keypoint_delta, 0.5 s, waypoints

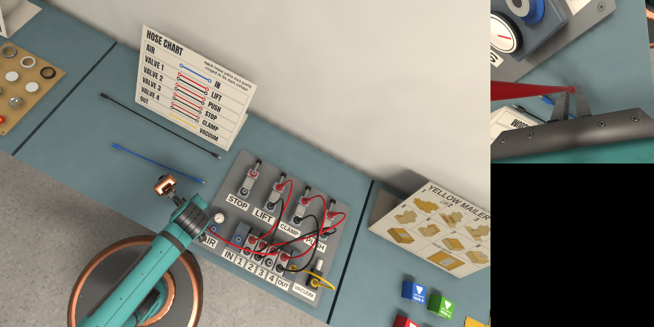R -45 918 134, -7 95 32, -73 17 -66, 13. Base. Camera 961, 16 94 31, 99 -17 0

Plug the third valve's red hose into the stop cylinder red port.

R537421564535511450559507464 B500500500
